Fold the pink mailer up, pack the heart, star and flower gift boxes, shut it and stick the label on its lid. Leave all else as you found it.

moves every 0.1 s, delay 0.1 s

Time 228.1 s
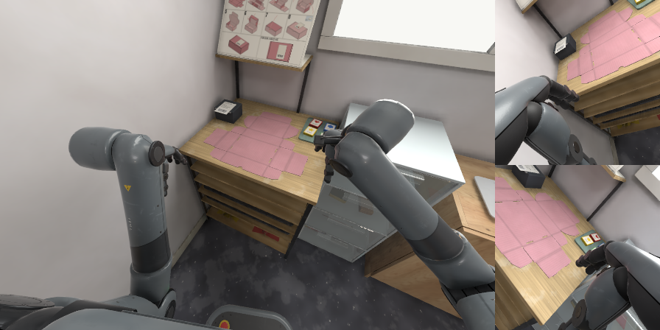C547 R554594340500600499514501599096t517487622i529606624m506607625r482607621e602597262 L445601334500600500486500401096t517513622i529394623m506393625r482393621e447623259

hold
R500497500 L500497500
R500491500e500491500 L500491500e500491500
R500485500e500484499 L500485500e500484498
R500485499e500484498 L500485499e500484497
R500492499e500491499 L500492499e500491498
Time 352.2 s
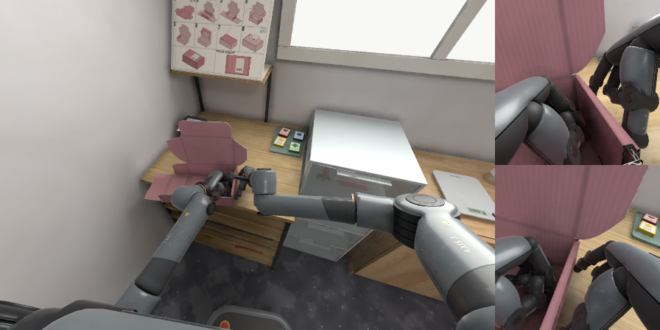C547 R492650362458591504517504598064t518489622i528595626m506544575r487540567e583583290 L482653363555581521497526404000t524456581i523460620m506456575r487460567e429624245

Rt511503501 Li500504498
Li500505498
hold
Rt510502500 Li500505497
hold
Ri500503499
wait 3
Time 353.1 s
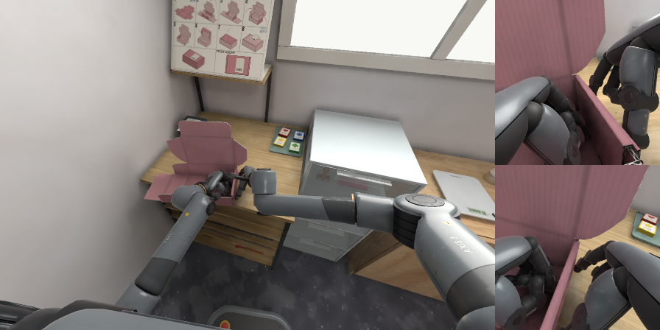C547 R492650362458591504517504598064t518489621i528595626m506544575r487540567e583583290 L482653363555581521497526404000t524456581i523460620m506456575r487460567e429624244

Li500506497
Ri500502500
hold
Ri500501500
Rt510502501
hold
Ri500502500
hold
Rt509502500
Ri500503499
hold
Rt509503501i500504499
hold
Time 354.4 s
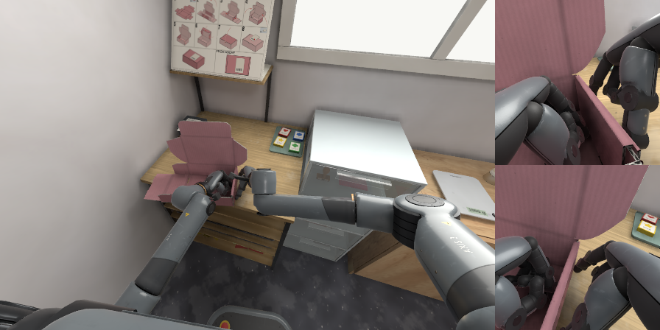C547 R491650362458591504517504598064t517489622i528595626m506544575r487540567e583583290 L482653363555581521497527404000t524456581i523460620m506456575r487460567e429624244

hold
hold
hold
Rt509501500
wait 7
Rt510502500i501504499
hold
hold
Rt510502501
hold
hold
hold
hold
hold
hold
Ri500503499
hold
Ri500503500
Ri500501500
Ri500502500
hold
L514507495
R488494500 L511509496
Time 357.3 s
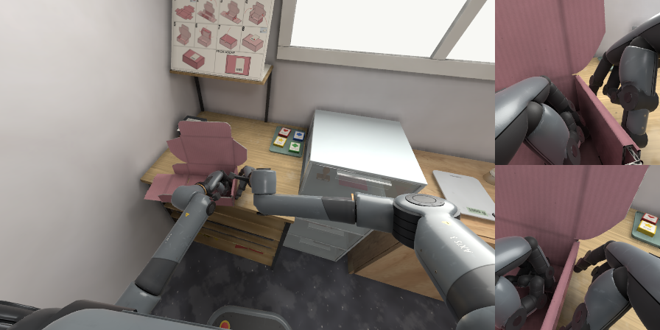C547 R491650362458591504517504598064t517489622i528595626m506544575r487540567e583583290 L482653363555581521498526404000t524456581i523460620m506456575r487460567e429624244

R492496501 L508510497
R496497502 L506511497i500505497
R500498501e504497500 L503512498
R505496497501500502500t507501500
R510494491500502501500
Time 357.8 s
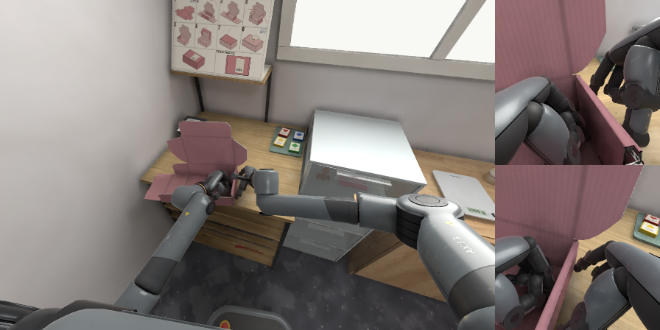C547 R493649362456590504515503599063t523491622i528596626m506544575r487540567e586582290 L482654364555581520498526403000t524456581i523461620m506456575r487460567e429624245

R511490485499499499500t502500500i501507499
R509485482499494497500t495499500i501508498
R507481481498491496500t492498500
R505477481498488495500t493497500i500503499
R503476484498486494500e512467505
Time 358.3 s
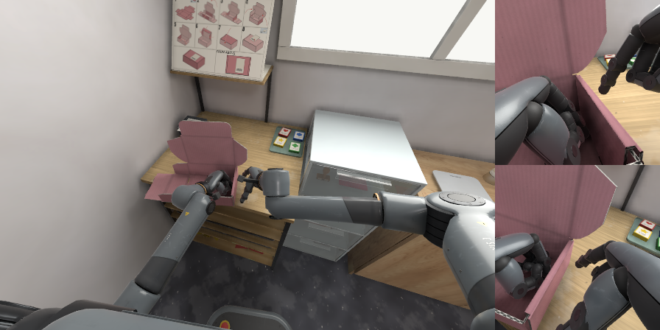C547 R497640351461592498504504600070t519488622i529605624m506544575r487540567e595574288 L482654364555581520497526403000t524456581i523461620m506456575r487460567e429624246

R501477490497485493500
R498480496497485493500t499500500 Li500506497
R495485499497485493500
R489493501498488494500
R485501502498491496500
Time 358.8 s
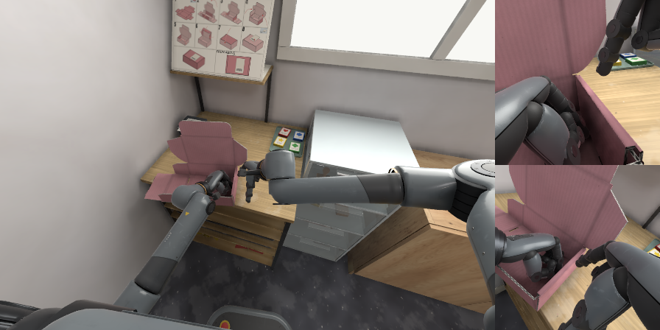C547 R496631348474596486478509597071t517487622i529605624m506544575r487540567e594559293 L482653364555581520497526403000t524456581i523461620m506456575r487460567e429624246

R489503502499495497500
Li500505497
hold
hold
Li500504498
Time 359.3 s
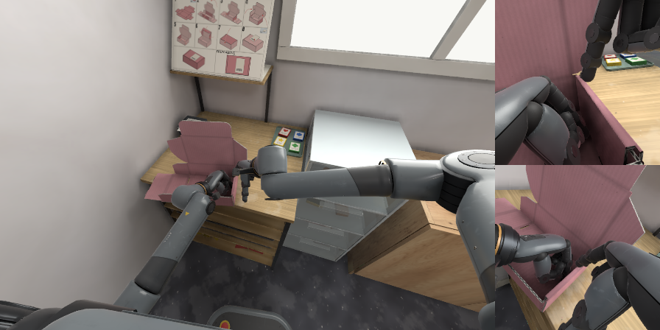C547 R493631348477596484474510596071t517487622i529605624m506544575r487540567e591559295 L482653364556581520497526403000t524457581i523461620m506456575r487460567e429624246

hold
hold
R501500501
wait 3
R500505501500501500500 Li500503498
R499509501
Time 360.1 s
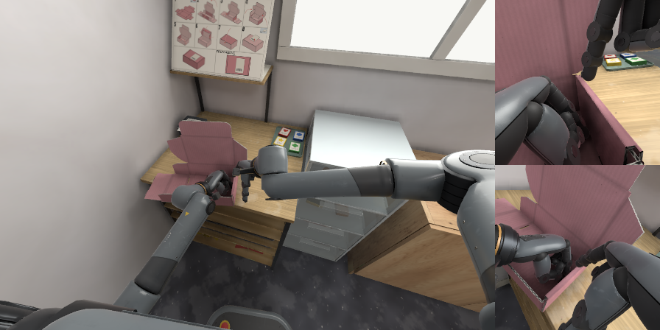C547 R493632347477596484475510596071t517487622i529605624m506544575r487540567e591559295 L482653364556581520497526403000t524456581i523461620m506456575r487460567e429624246

R499511501499501500500
R499510501
R500510501
R500510501e499503500 Li500504498
Re498501501
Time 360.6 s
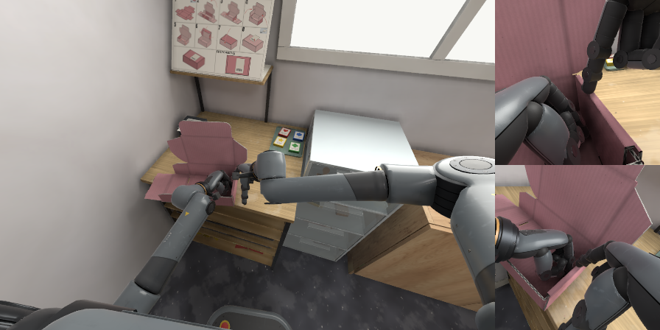C547 R493635348476596485476509597071t517487622i529605624m506544575r487540567e590562295 L482654364555581520497526404000t524456581i523460620m506456575r487460567e429624246

hold
R501508502498500499500 Li500505497
hold
hold
R500511501
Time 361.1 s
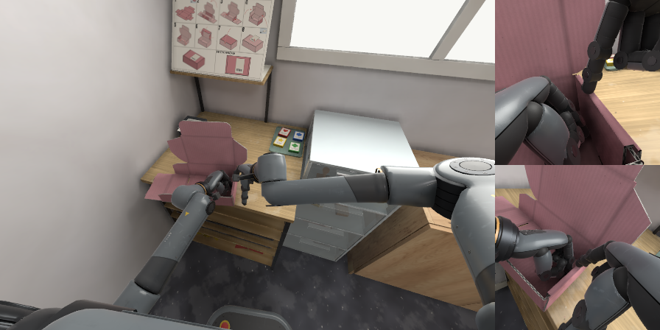C547 R493635348476596487476507597071t517487622i529605624m506544575r487540567e591562295 L482654364555581520497526404000t524456581i523460620m506456575r487460567e429624246

R500515501 Li500506497
R501518501
R501520502 Li499507497
R500520502 L502512499
hold
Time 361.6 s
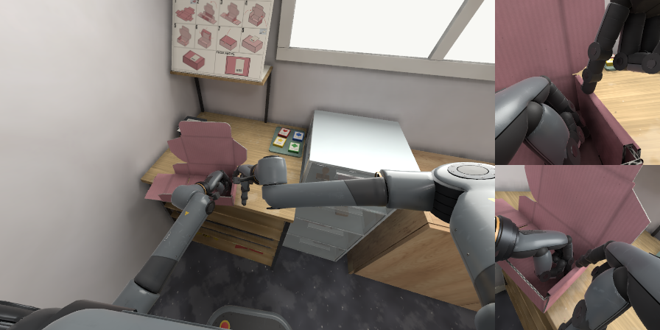C547 R492636349474596490476504597071t517487622i529605624m506544575r487540567e591565295 L481654365555581520497526404000t524457581i523460621m506456575r487460567e428623247

Ri500500499 Li499507496
hold
R500518502i500499500 Li500506496
R500512501i500497501 Li500505497
R501504501i499495502
